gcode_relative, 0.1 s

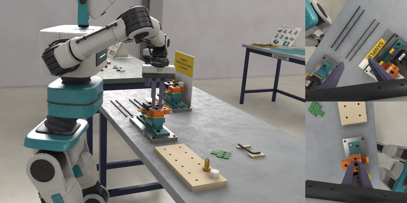R 379 -18 125, 0 0 -100, -98 -18 0, 16. L 330 280 152, 0 0 -100, 30 95 0, 87. Base. Camera 455 -1417 546, -6 96 -28, 100 8 5

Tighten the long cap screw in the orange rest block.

T1 G91 G1 X-0.6 Y-0.1 Z-0.1 A0.0 B0.0 C-0.3 S27.1
